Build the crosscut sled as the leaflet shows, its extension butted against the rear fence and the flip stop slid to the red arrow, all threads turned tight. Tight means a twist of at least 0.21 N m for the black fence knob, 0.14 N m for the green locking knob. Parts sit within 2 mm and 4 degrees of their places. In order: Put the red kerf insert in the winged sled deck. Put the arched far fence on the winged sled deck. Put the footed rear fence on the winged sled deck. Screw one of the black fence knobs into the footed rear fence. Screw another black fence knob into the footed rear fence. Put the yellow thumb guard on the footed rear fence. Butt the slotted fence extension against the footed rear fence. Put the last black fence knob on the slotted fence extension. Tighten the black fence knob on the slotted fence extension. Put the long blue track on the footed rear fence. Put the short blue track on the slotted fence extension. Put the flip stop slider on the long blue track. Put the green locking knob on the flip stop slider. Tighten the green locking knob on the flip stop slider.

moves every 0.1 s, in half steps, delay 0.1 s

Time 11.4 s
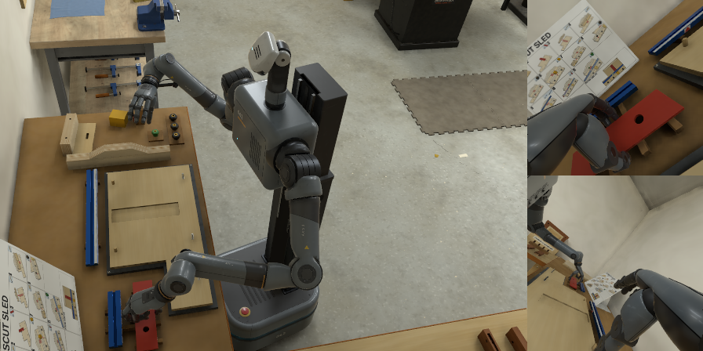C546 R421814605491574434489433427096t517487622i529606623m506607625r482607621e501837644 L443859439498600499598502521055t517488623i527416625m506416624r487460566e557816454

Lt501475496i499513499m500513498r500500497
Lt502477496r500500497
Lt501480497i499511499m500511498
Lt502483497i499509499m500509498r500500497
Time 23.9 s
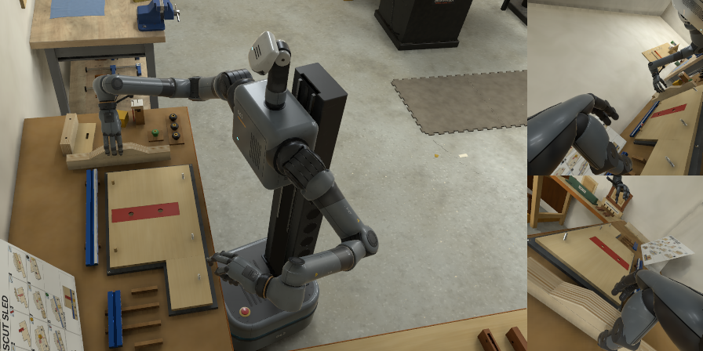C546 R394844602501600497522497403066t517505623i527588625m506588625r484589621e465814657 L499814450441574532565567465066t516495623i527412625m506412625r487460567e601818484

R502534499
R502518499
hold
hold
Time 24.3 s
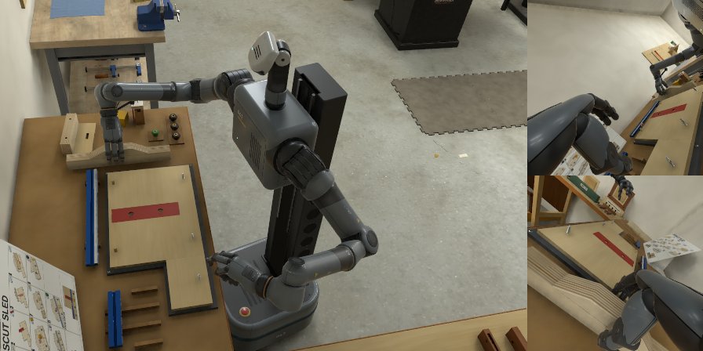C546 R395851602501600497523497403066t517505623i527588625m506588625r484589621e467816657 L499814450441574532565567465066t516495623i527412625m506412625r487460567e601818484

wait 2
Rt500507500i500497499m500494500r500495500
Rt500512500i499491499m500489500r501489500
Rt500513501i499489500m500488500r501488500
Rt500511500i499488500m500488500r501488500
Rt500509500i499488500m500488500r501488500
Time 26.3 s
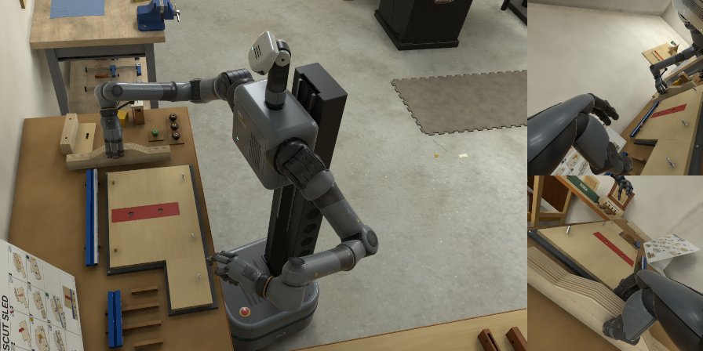C546 R395851602501600497523496403031t516521624i525569624m506569624r485569621e467816657 L499814450441574532565567464066t516495623i527412625m506412625r487460567e601818484

R503430479501522502500
R504428467498530501500
R504440458498534501500
R504454452500536500500t503530490i499484495r500495499
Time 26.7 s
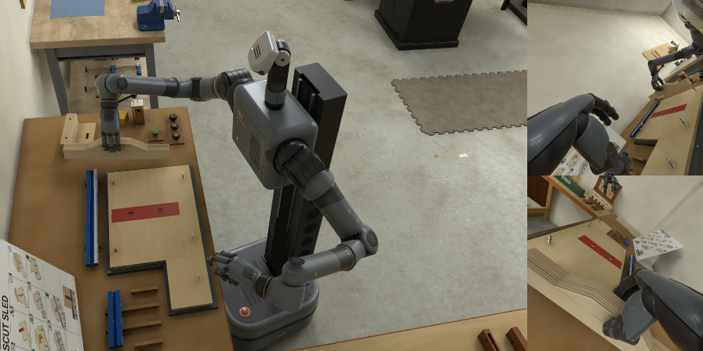C546 R395838598500600497507497400031t516521624i526569624m506569624r485569621e467815658 L499814450441574532565567465066t516495623i527412625m506412625r487460567e602818484

R504466447499536498500
R505470445497536499500
R506474444498536501500
R506480444498536501500
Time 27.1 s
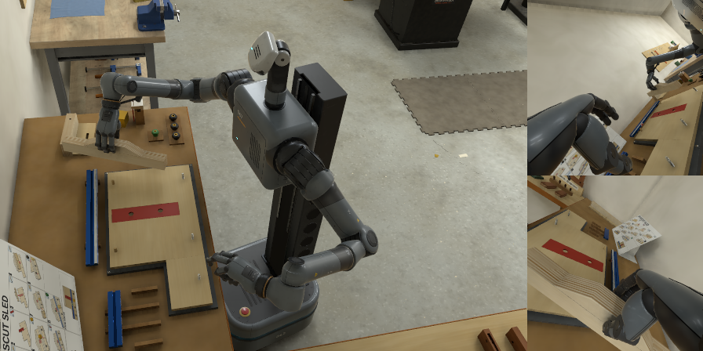C546 R395830587500600497479497402031t517521623i526569624m506569624r485569621e466816657 L499814450441574532565567465066t516495623i527412625m506412625r487460567e602818484

R505484442500536500500
R505486440500536500500
R505486440498536501500e484514472
R505490440498536501500 Le504496498
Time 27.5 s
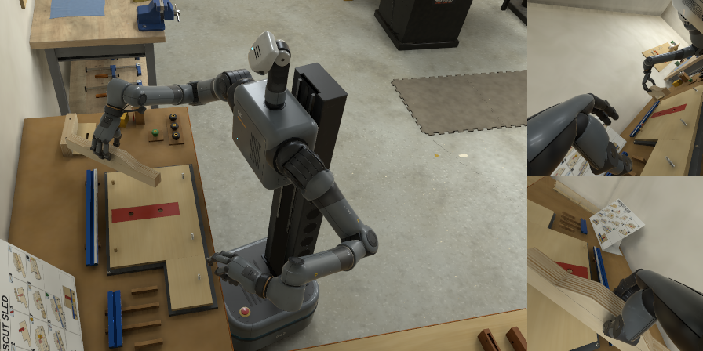C546 R396827574499600497453497412031t517521623i526569624m506569624r485569621e464817654 L499814450441574532565567464066t516495623i527412625m506412625r487460567e602818484

R505492440500536500500
R504494438500536500500
R506496437498536501500
R506498437498536501500
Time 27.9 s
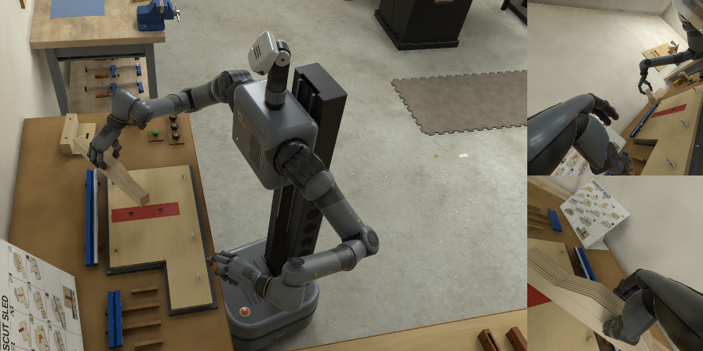C546 R396826560498600498430497428031t517521623i526569624m506569624r485569621e458820645 L499814450441574532565567464066t516495623i527412625m506412625r487460567e602817484

R506500437500536500500
R504502438500536500500
R504502438498536501500
R504506438500534500500
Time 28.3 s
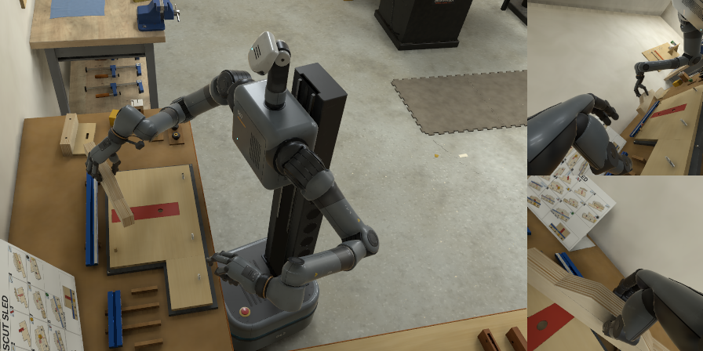C546 R397827548498600498415497447031t517521623i526569624m506569624r485569621e452822632 L499814450441574531565567464066t516495623i527412625m506412625r487460567e602817484

R506510437500534500500
R505514445500530500500
R503518461500520500500
R502516477498510501500
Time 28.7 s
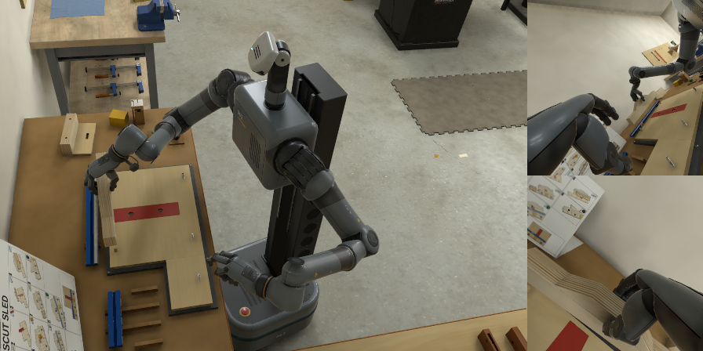C546 R398830533497600499404497474031t517521623i526569624m506569624r485569621e449823617 L499814450441574532565567465066t516495623i527412625m506412625r487460567e602817484

hold
hold
hold
R502496499
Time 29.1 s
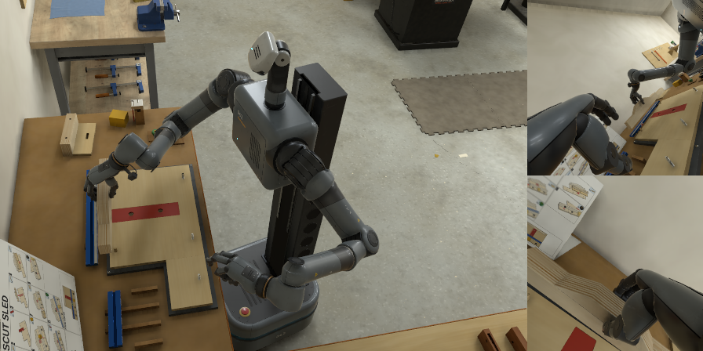C546 R398832530497600499402496478031t517521623i526569624m506569624r485569621e449824614 L499814450441574532565567465066t516495623i527412625m506412625r487460567e602817484

hold
hold
hold
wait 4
R518508505502498499500
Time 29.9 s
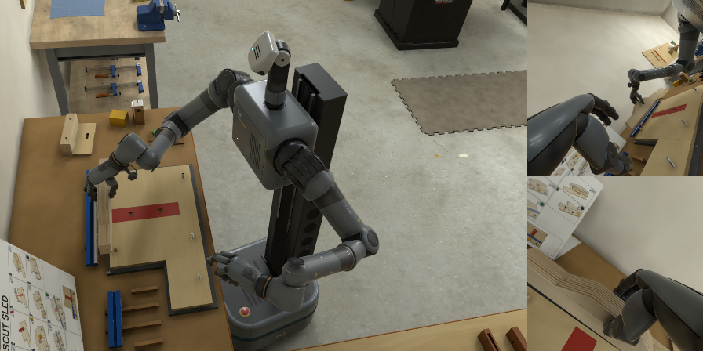C546 R398832530497600499402497478031t517521623i526569624m506569624r485569621e449824614 L499814450441574532565567465066t516495623i527412625m506412625r487460567e602817484

R531520509
R527528509
R513526505
R505516502
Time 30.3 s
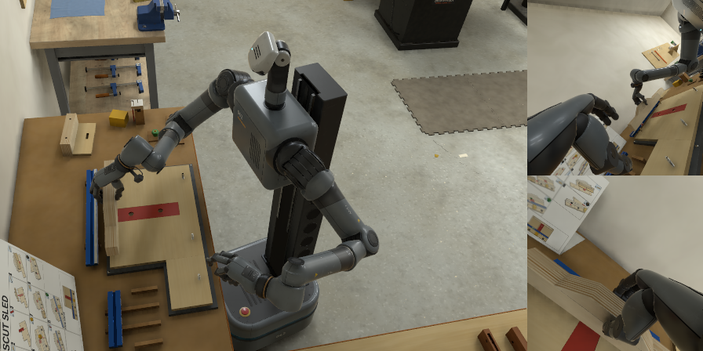C546 R402837531497600499403497477031t517521623i526569624m506569624r485569621e452826617 L499814450441574532565567465066t516495623i527412625m506412625r487460567e602817484

R502504499
hold
hold
hold
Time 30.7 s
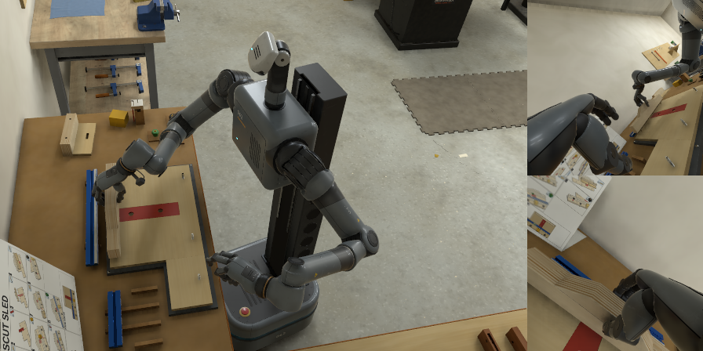C546 R403839531497600499403497477031t517521623i526569624m506569624r485569621e453827617 L499814450441574532565567465066t516495623i527412625m506412625r487460567e602817484

R502496499501498497500
R501496497
hold
R502496499
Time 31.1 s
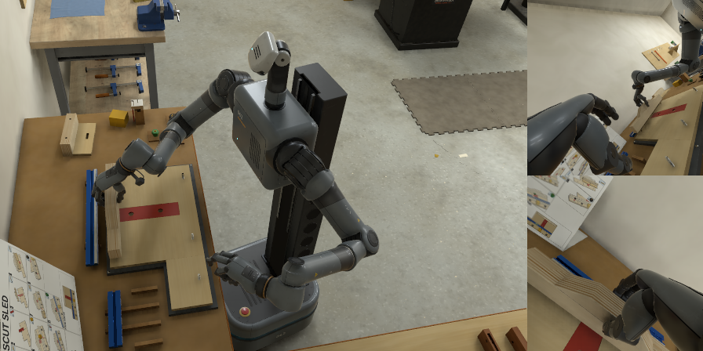C546 R403839531498600500403498476031t517521623i526569624m506569624r485569621e453827617 L499814450441574532565567465066t516495623i527412625m506412625r487460567e602817484

hold
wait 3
R503498501500502500500
R504500503
R503504501
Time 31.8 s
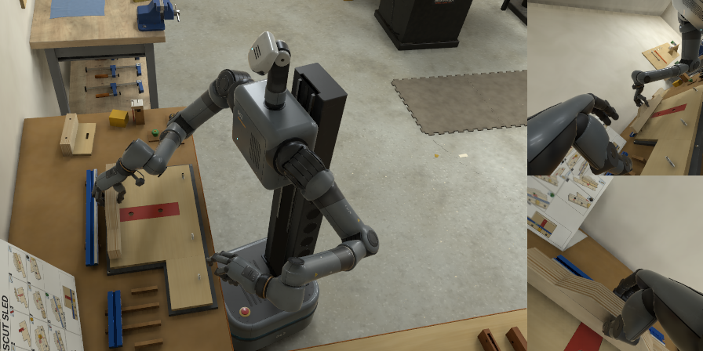C546 R403840531498600500403498477031t517521623i526569624m506569624r485569621e453827617 L499814450441574532565567465066t516495623i527412625m506412625r487460567e602817484

R501506502
R500508500
R500510500
R500496500
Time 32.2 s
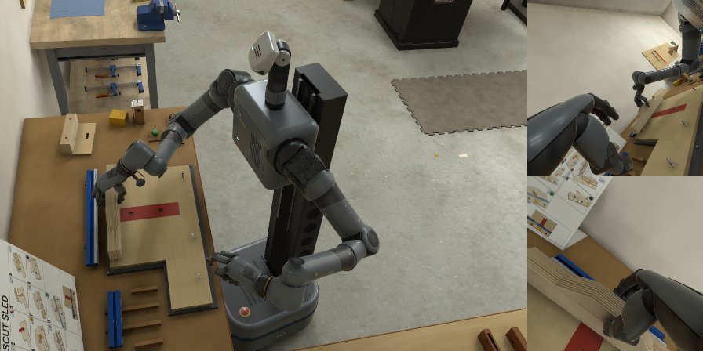C546 R403841531498600500403498477031t517521623i526569624m506569624r485569621e453827617 L499814450441574532565567464066t516495623i527412625m506412625r487460567e602817484

hold
hold
hold
hold
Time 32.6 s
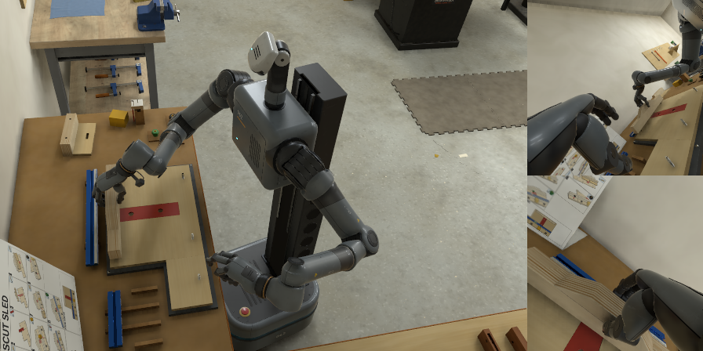C546 R403841531499600500403499477031t517521623i525569624m506569624r485569621e453827617 L499814450441574532565567465066t516495623i527412625m506412625r487460567e602817484

hold
R500498500
hold
R501498502
hold
R500500500
hold
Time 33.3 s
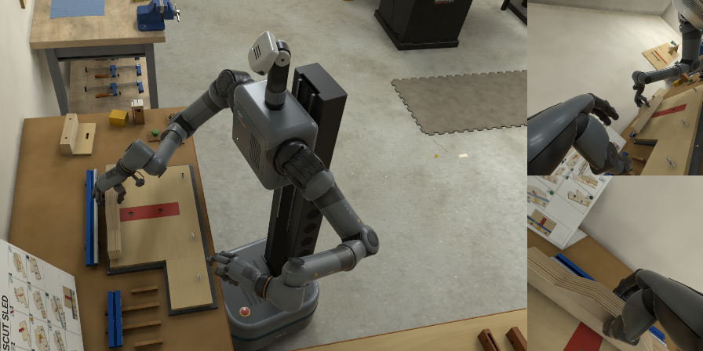C546 R403841531498600500403498477031t517521623i525569624m506569624r485569621e453827617 L499814450441574532565567465066t516495623i527412625m506412625r487460567e602817484

hold
hold
hold
R503498501
R501502502
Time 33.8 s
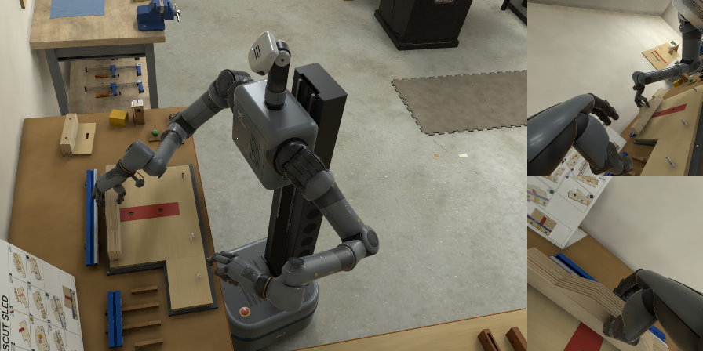C546 R403841531498600500403498477031t517521623i525569624m506569624r485569621e454827617 L499814450441574532565567465066t516495623i527412625m506412625r487460567e602817484

R501506502
R502506499
R502506499
R501506502
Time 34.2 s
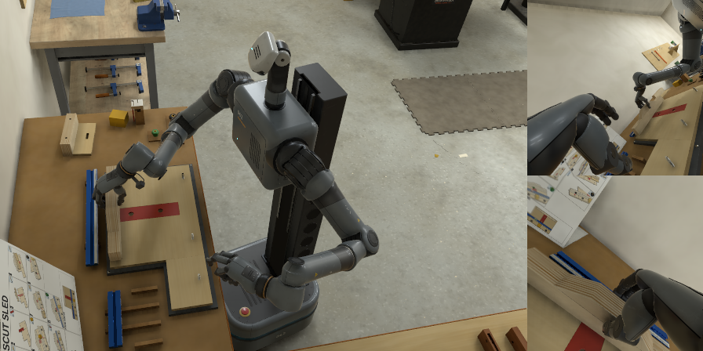C546 R403843531498600500403498477031t517521623i526569624m506569624r485569621e454828618 L499814450441574532565567465066t516495623i527412625m506412625r487460567e602817484

R501506502
R502504499
R502502499
hold
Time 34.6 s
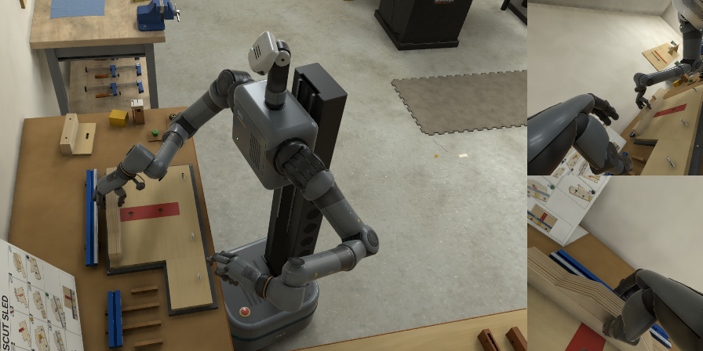C546 R403845531498600500403498477031t517521623i525569624m506569624r485569621e455828618 L499814450441574532565567464066t516495623i527412625m506412625r487460567e602817484

hold
R500502500500500500500t502518496i499491498m500495499r500497499
Rt500502500i500499500m500499500r500499500
Rt500499500i500501500m500501500r500501500
Rt500499500i500502500m500502500r500502500
R500500500t500499500i500502500m500502500r500503500
Rt500498500i500503500m500503500r500503500
Rt500494499i501507500m500506500r499507500
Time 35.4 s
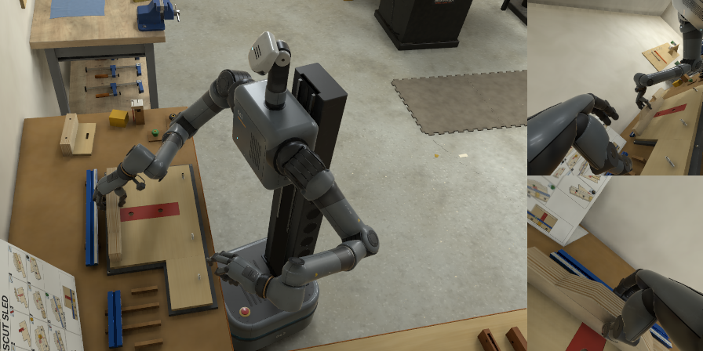C546 R403845531498600500403498477036t516518624i526571624m506571624r485570621e455828618 L499814450441574532565567465066t516495623i527412625m506412625r487460567e602817484

R500496500t500496500i501505500m500506500
R500484500t500499500i500504500
R500472500
R500466500
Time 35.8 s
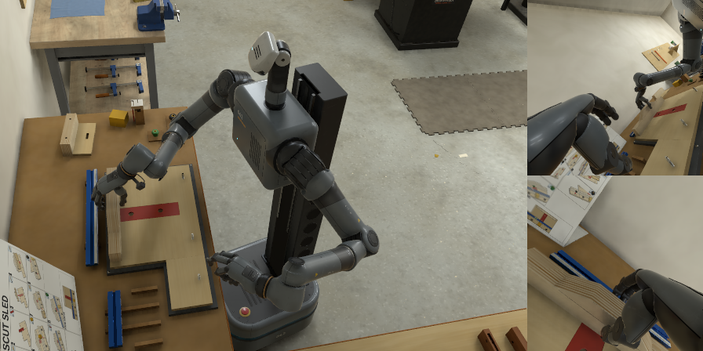C546 R403844531498600500403498477046t516514623i526577624m506577624r485577621e454828618 L499814450441574532565567465066t516495623i527412625m506412625r487460567e602817484

R501466502
R500480500
R500494500
hold
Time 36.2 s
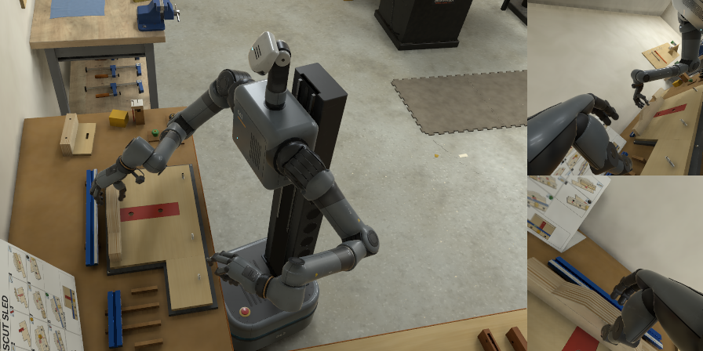C546 R403837531498600500403498477046t516515623i526577624m506578624r485578621e453827616 L499814450441574532565567465066t516495623i527412625m506412625r487460567e602817484

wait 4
R498500501
hold
R500500500
hold
hold
Lt500502500i500497500m500499500r500500501
Lt500507500i501491500m500494500r500501513
Lt500513499i501486499m500487500r500487540
Lt501515499i501488499m500484500r497456552
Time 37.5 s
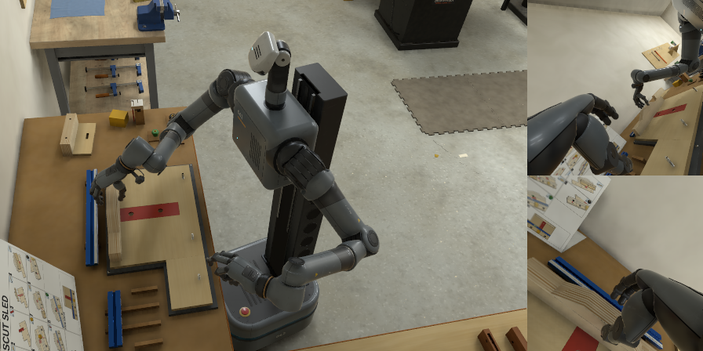C546 R403837531498600500403498477046t516515623i526577624m506578624r485578621e453827616 L499814450441574532565567465071t516497624i528409625m506410625r487460570e602817484

Lt501512499i501493499m500487500r495440540
Li501495499r496451515
Lr498475501
Lr499487498
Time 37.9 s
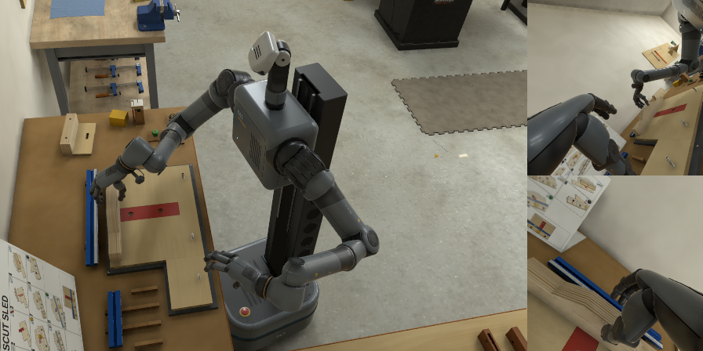C546 R403837531498600500403498477046t516515623i526577624m506578624r485578621e453827616 L499814450441574532565567465096t517513622i529396624m506394625r483406624e602817484

R499498503499496503500 L501500502t500498501i499506501m500502500r500499498
R498482510498484510500 L511496513t500492502i499511502m500508500r501507499
R499468521494468516500 L521492525t500489502i499511501m500511500r501510499
R495464536489456523500 L531490536t500487501i499511500m500511500r501511500
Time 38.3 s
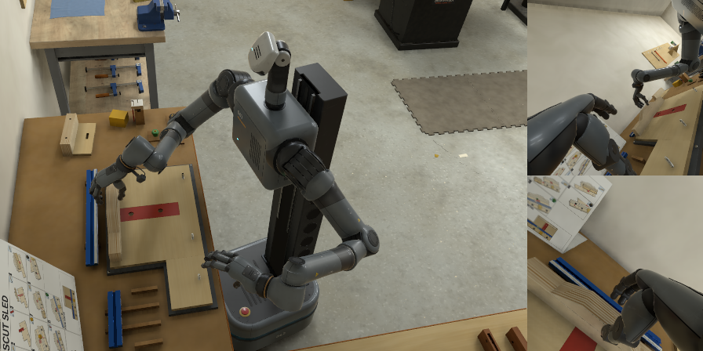C546 R402836532495600499404495472046t516515623i526577624m506578624r485578621e453826619 L500814451441574532565567465096t517511623i528401625m506396625r483400621e603817485

R492464548486450527500 L532492540m500511499r500504500
R492468557483448526500e539474623 L526500532i500503500m500504500r500505500
R491472560480448523500e549462625 L516510519i500502500m500505500
R490476562477448522500 L506510508t499498498
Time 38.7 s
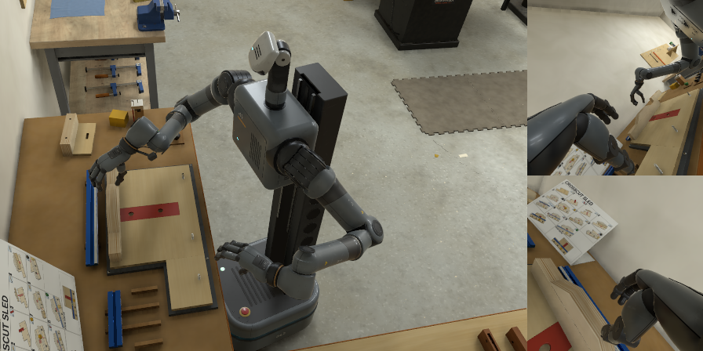C546 R400828541479597484423474441046t516515623i526577624m506578624r485578621e459823641 L507813459441574531565567465070t518497625i527411625m506409624r483409621e607817494

R491476564476450520500 Lt499498501i500506500m500505500
R494480556480460514500 Lt499499500i500501500m500501500
R497486541484472508500 Lt500495500i500501500m500501500
R497490535487478506500 Lt501486499i500504500m500503500
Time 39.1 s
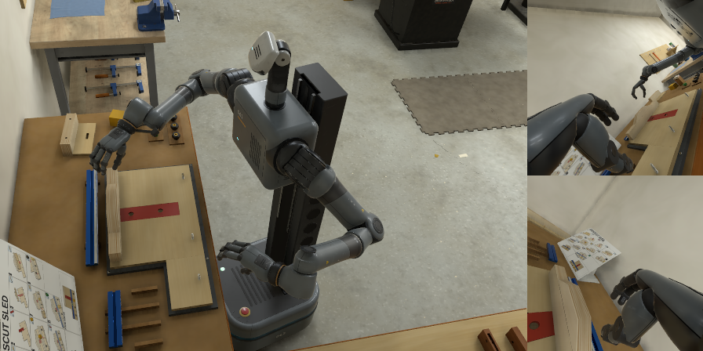C546 R399823554475589461453454425046t516515623i526577624m506578624r485578621e469809665 L507814460441574532565567465065t517496625i527415625m506413625r484411621e607817495

R496492533489480505500e502412541 Lt500502500i500498500m500499500
R497492535490480503500e501422530 Lt500504500
R498490538490480503500e513468518
R502488541488480503500e527524505
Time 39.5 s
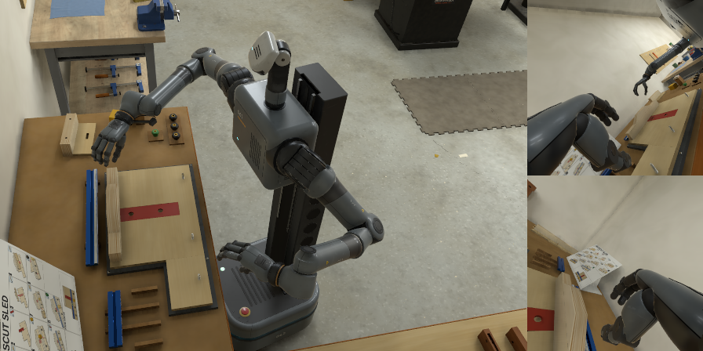C546 R398821561479584450468445423046t516515623i526577624m506578624r485578621e471791674 L507814460441574532565567465063t517492624i527413625m506413625r484411621e607817495

R505488542487480502500e532560493
R507488543487478502500e529566486
R511488550489478501500
R525484575491482500500
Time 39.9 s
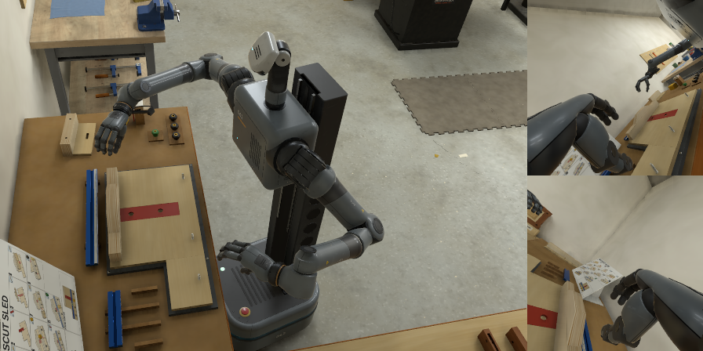C546 R399818570485578439481437425046t516515623i526577624m506578624r485578621e477800674 L507814460441574532565567465066t517494624i527412625m506412625r484411621e608817495

R541480600494486501500
R557482606e584514513
R564486596499496498500e587502514
R560494580e577502508
